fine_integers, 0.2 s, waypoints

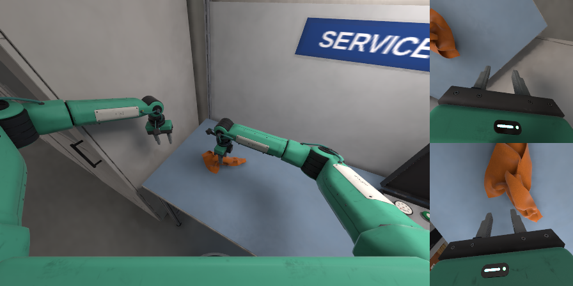R 614 -42 112, -1 -1 -100, 88 -47 0, 40. L 660 261 193, 0 0 -100, -11 99 0, 48. Base. Head 0 46. Camera 138 1 723, 69 0 -72, 0 -100 0
61445,-4178,11152,26862,16178,-170,4023,65999,26066,19302,1662,-31364,-12,4840,0,0,0,0,7980

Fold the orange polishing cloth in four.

61448,-3109,9455,26824,16154,-72,3723,66007,26065,19299,1663,-31364,-20,4841,4,15,0,12,7979
